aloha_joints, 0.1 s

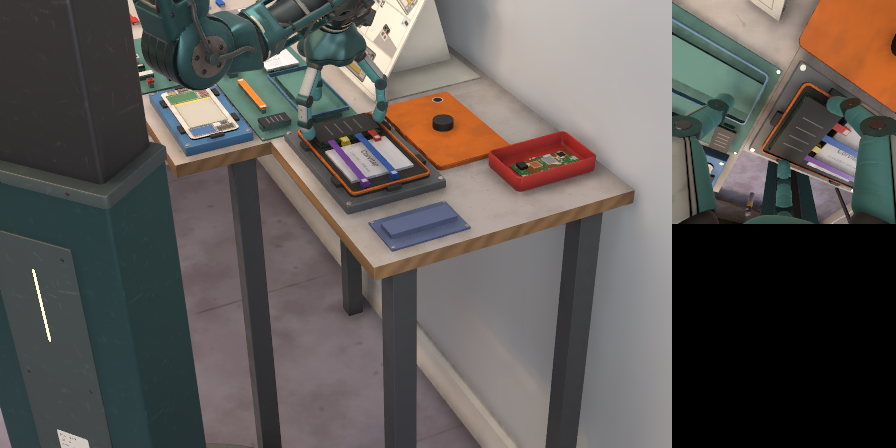R joints 22 3 95 38 -86 109, 420 -68 40, 0 0 -100, -64 -77 1, 117, tips 0 -72 152, 55 32 153, -56 32 153. Torso joints 770. Base. Camera -898 -745 836, 74 38 -56, 44 -90 -4
[0.391, 0.061, 1.666, 0.658, -1.501, 1.904, 0.79, 0.000, -0.072, 0.152, 0.055, 0.032, 0.153, -0.056, 0.032, 0.153, 0.770, 0.000, 0.000, 0.000]

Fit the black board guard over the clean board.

[0.394, 0.060, 1.698, 0.662, -1.527, 1.919, 0.82, 0.000, -0.067, 0.152, 0.059, 0.034, 0.152, -0.059, 0.034, 0.153, 0.770, 0.000, 0.000, 0.000]
